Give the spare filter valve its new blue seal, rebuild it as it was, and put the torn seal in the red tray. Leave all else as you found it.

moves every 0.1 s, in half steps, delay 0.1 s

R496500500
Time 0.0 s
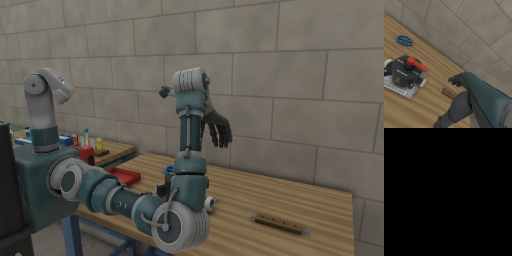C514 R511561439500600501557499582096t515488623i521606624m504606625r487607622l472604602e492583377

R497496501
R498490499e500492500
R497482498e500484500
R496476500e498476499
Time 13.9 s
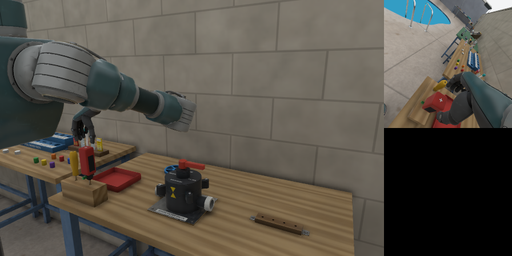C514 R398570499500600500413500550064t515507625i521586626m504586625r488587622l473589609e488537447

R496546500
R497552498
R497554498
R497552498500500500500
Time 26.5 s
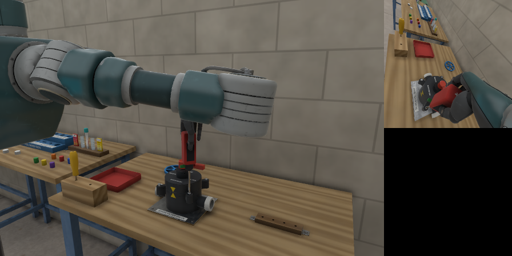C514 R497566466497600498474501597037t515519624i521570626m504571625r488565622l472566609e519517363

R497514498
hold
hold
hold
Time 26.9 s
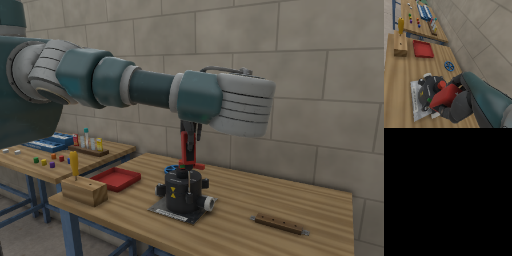C514 R497566466498600499474501597037t515519624i521570626m504571625r488565621l472566609e519517363

hold
hold
hold
hold
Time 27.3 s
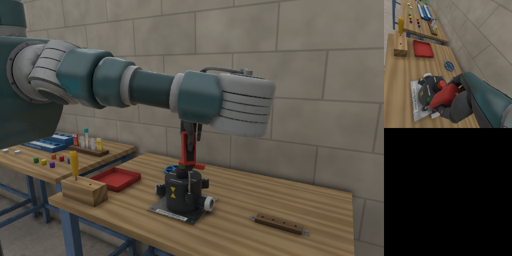C514 R497566466498600498474501597037t515519624i521570626m504571625r488565621l472566609e519517364

R498512496
R498514496
hold
hold
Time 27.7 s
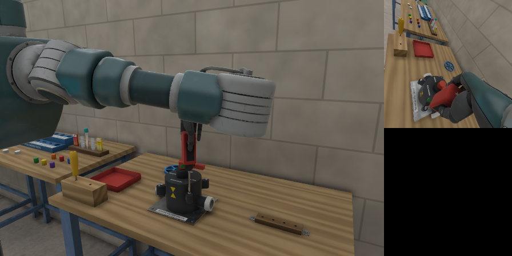C514 R497566466498600499474501597037t515519624i521570626m504571625r488565621l472566609e519517363

hold
hold
hold
hold
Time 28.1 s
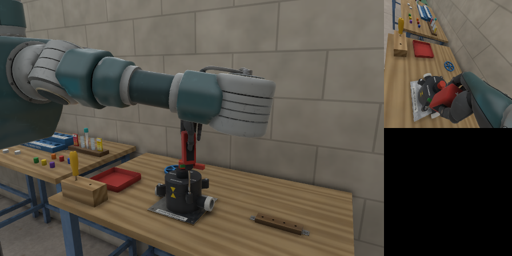C514 R497566466498600499474501597037t515519624i521570626m504571625r488565621l472566609e519517363

R497516498
R497514498
hold
hold
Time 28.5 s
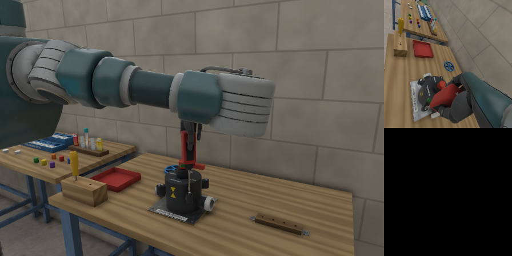C514 R497565466498600499474501597037t515519624i521570626m504571625r488565621l472566609e519517364

hold
hold
R498516496
hold
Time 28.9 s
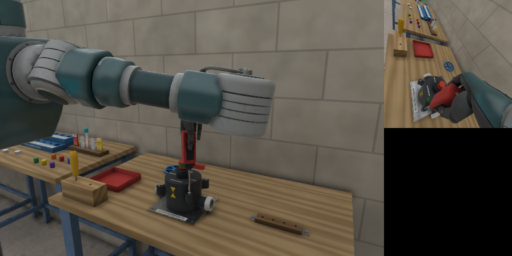C514 R497565466498600499474501597037t515519624i521570626m504571625r488565621l472566609e519517364

R498514496
hold
R497516498
hold
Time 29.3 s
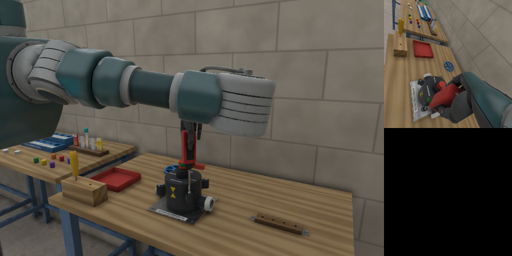C514 R497565466498600499474501597037t515519624i521570626m504571625r488565621l472566609e519517363

hold
R498514496
hold
hold
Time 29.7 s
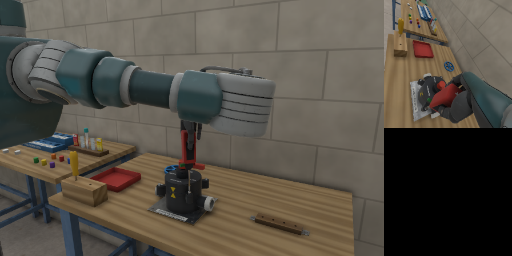C514 R497565466498600499474501597037t516519624i521570626m504571625r488565621l472566609e519517363

R497516498
hold
hold
hold
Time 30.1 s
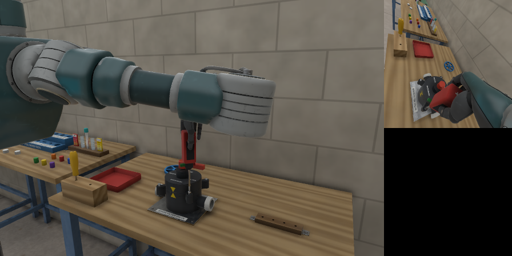C514 R497565466498600499474501597037t516519624i521570626m504571625r488565621l472566609e519517364

hold
hold
hold
R498512496
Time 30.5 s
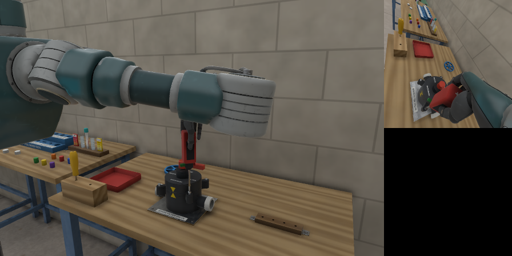C514 R497565466498600499474501597037t516519624i521570626m504571625r488565621l472566609e519517364

R496492495t499522495i500486496m501493498r500499500
R497468498
R497432501
R496406502
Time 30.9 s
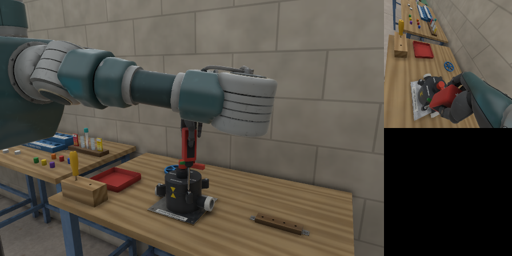C514 R498561466497600498474502597037t514519624i521570626m505571625r487566622l472566609e519517363

R505400515
R516410535
R534440561
R546472580
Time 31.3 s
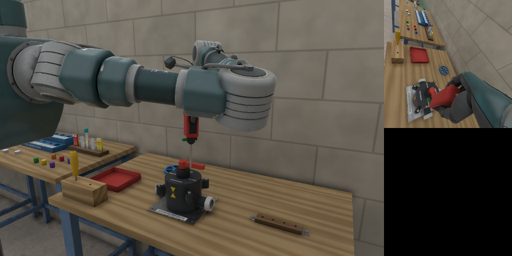C514 R500541471497600498474501597037t514519624i521570625m505571625r487566622l472566609e521515370

R551494588t502523495r500497499e504514584
R547510586e499514576
R536538565e496516554
R523566544
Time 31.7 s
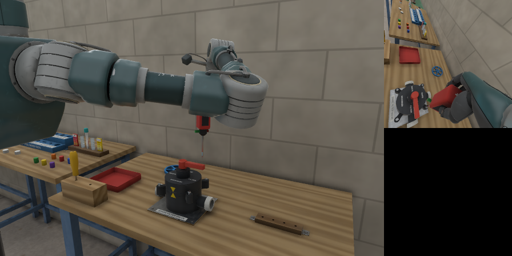C514 R512542489496600497474501597037t514519624i521570625m505571625r487565621l472566609e522518388

R511576520
R501572505
R498556496
R495540497502500501500
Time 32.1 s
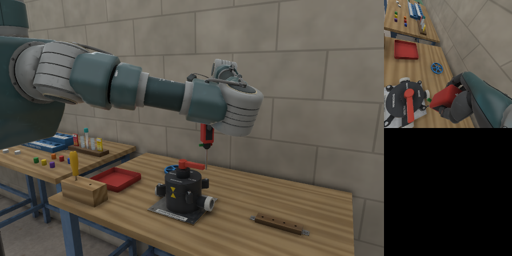C514 R514558493497600497474502597037t514519624i521570625m505571625r487565621l472566609e521523392

R496520500
hold
Rt503523495i499487496
R497496498
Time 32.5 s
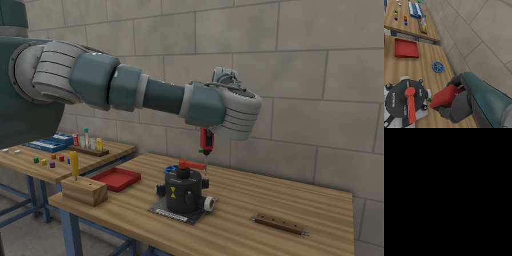C514 R514562493496600498474501597037t514519624i521570625m505571625r487565621l472566609e520526391

hold
hold
R498500499
R500504500
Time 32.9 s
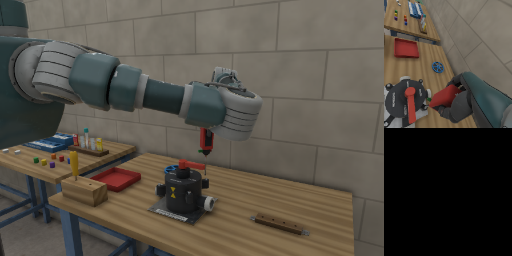C514 R514562493496600498474501597037t515519624i521570625m505571625r487565621l472566609e520526391

R502510501
R500512500
R497512498
R494510499
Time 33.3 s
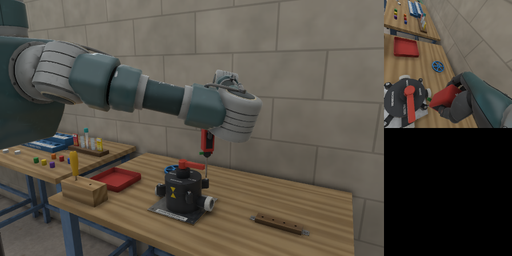C514 R515565493496600498474501597037t515519624i521570625m505571625r487565621l472566609e520526391

R497510498
R497510498
R497514498
hold
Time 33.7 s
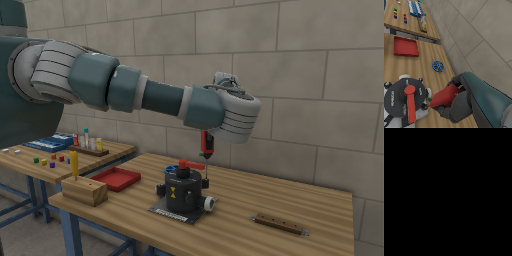C514 R515566493496600499474500597037t516519624i521570625m505570625r487564621l472566609e520527391

hold
hold
hold
hold
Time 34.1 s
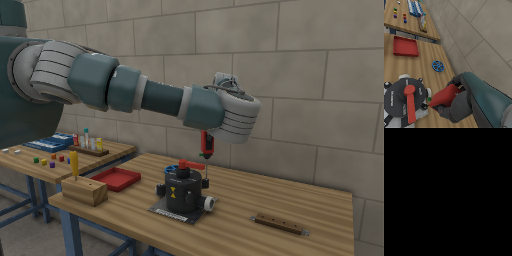C514 R515566494496600499474500597037t517519624i521570625m505570625r487564621l472566609e520527391

Rt499523495r501499500
R497512498
R497514498
hold
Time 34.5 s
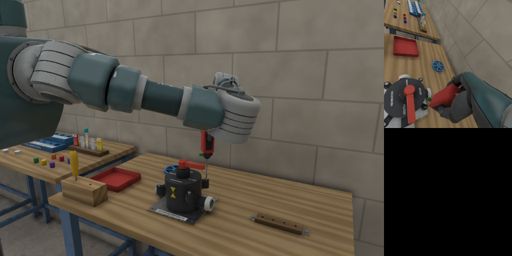C514 R515566494496600499474500597037t516519624i521570625m505570625r488564621l472566609e520527391

R495516497
hold
hold
hold
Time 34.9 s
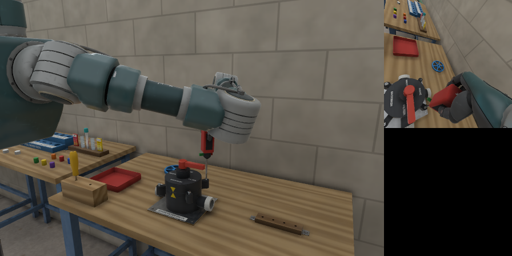C514 R515566494496600499474500597037t516519624i521570625m505570625r488564621l472566609e520527391

hold
hold
hold
hold
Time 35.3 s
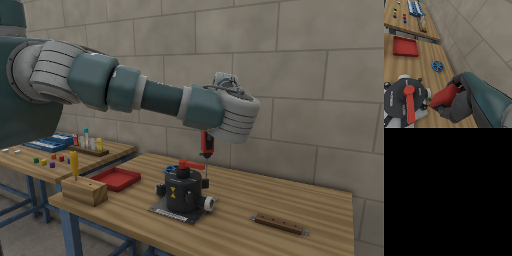C514 R515566494496600499474500597037t516519624i521570625m505570625r488564621l472566609e520527391

hold
R496518495
hold
R495518497
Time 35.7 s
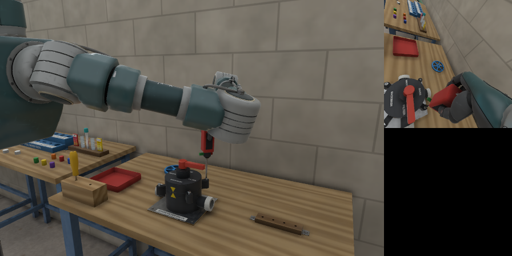C514 R515565494496600499474500597037t516519624i521570625m505570625r488564621l472566609e520527391

R495516497
hold
Rt498523495i499487497
hold
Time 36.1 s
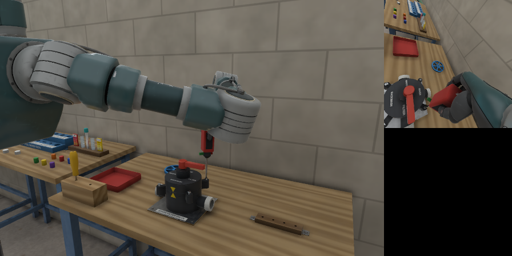C514 R515565494496600499474500597037t516519624i521570625m505570625r488564621l472566609e520527391

hold
hold
hold
R496518495
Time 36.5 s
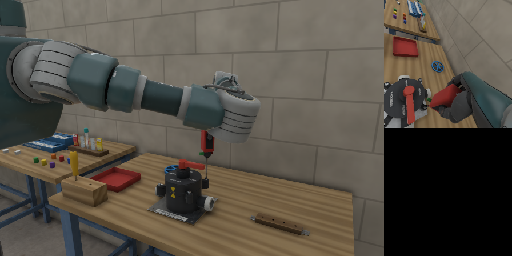C514 R515565494496600499474500597037t515519624i521570625m505571625r488565621l472566609e520527391

hold
hold
hold
R495516497t501523495m499493498
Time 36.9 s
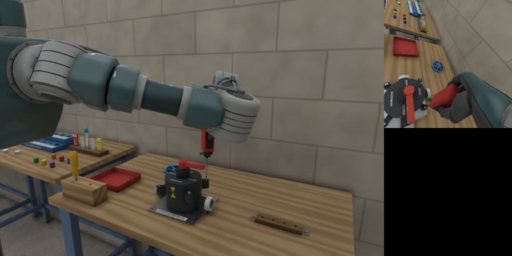C514 R515565494496600499474500597037t515519624i521570625m505571625r488565621l472566609e520527391

hold
hold
hold
hold
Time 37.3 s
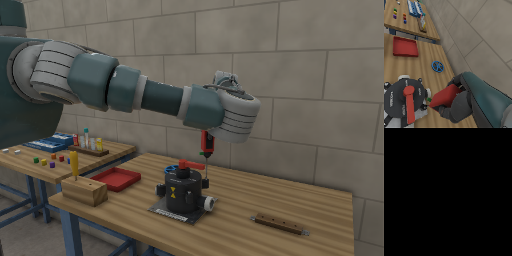C514 R515565494496600499474500597037t515519624i520570625m503570625r488565621l472566609e520527391

hold
hold
R496496495
R492472498
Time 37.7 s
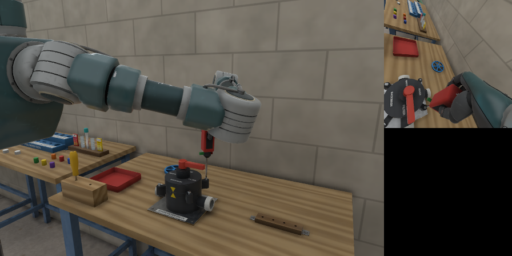C514 R515565494496600498474501597037t515519624i520570625m503571625r488565621l472566609e520527391

R476446509
R456432520501500498500
R430454533
R411482545499500497500
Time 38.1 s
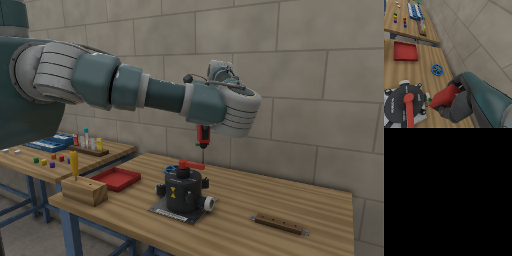C514 R509555497497600498474501597037t515519624i520570625m503571625r488565622l472566609e520525394

R405498551
R412498548
R428510536e487504546
R446524524e489508531
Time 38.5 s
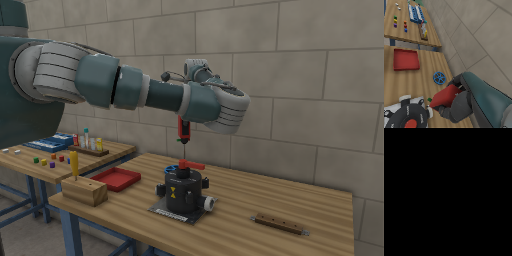C514 R491555507497600497474502597037t515519624i520570625m503571625r488565622l472566609e518526407

R472532512
R490534501500500500500
R498520499
hold
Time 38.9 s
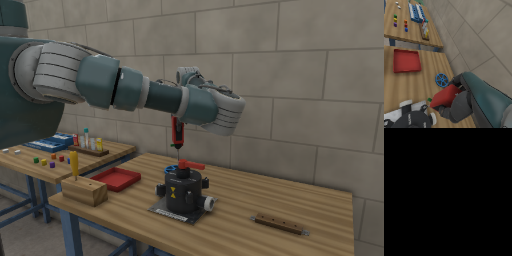C514 R486562510497600497474502597037t515519624i520570625m503571625r488565622l472566609e516529411

R496496500
hold
hold
hold
R496500500
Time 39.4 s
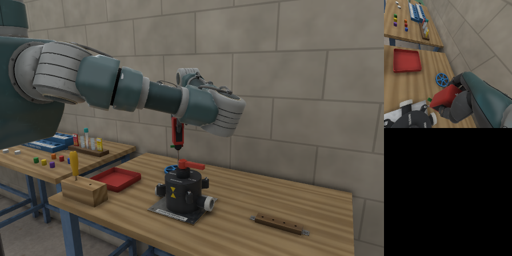C514 R486562510497600497474502597037t515519624i520570625m503571625r488565622l472566609e516529410

R493506500
R493510500
R494510499
R497510498
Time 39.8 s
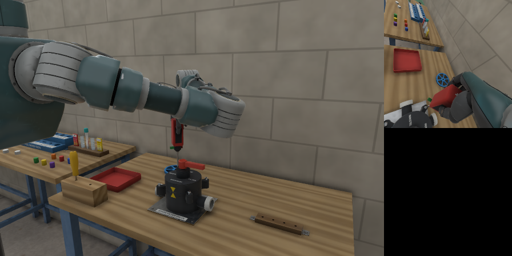C514 R486564510497600497474502597037t515519624i520570625m503571625r488565622l472566609e516530410

R497512498
R498512499
R497512498
R497514498
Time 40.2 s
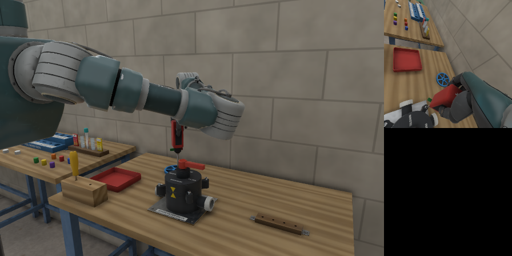C514 R486566510498600498474501597037t515519624i520570625m503571625r488565622l472566609e515531410

R497514498
hold
hold
hold
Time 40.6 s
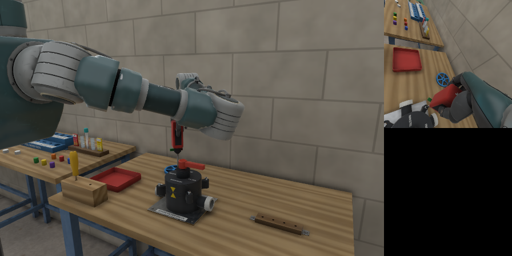C514 R486566510498600498475501597037t516519624i520570625m503570625r488565621l472566609e515531410

hold
hold
hold
hold
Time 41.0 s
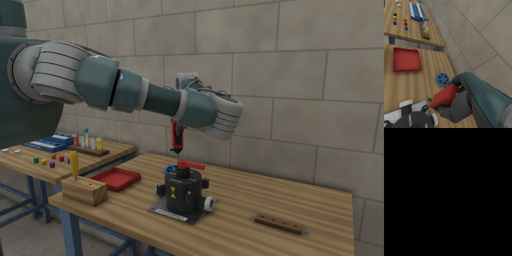C514 R486566510498600498475501597037t516519624i520570625m503570625r488565621l472566609e515531410

hold
R497514498
R497516498t498523495i500487497m501494499
hold
